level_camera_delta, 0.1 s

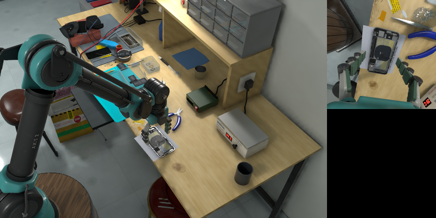R -28 1068 872, 0 100 0, 81 0 58, 91. Camera 1107, 0 72 69, 100 0 0

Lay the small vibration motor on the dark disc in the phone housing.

R487466523500489500460
